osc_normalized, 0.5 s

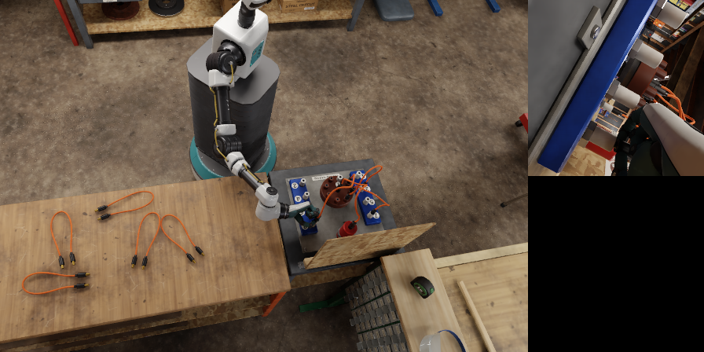R 700 -444 934, 98 -8 -19, 8 100 1, 0, tips 12 39 102, 18 62 108, 7 46 62, -10 42 56, -22 42 51. Base. Camera 694 -1084 2387, -17 42 -89, 83 55 10

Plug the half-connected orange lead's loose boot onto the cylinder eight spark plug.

[0.003, -0.011, 0.003, 0.000, 0.000, 0.000, 1.00, 0.000, 0.000, 0.000, 0.000, 0.000, 0.000, 0.000, 0.000, 0.000, 0.000, 0.000, 0.000, 0.000, 0.000, 0.000, 0.000, 0.000, 0.000]
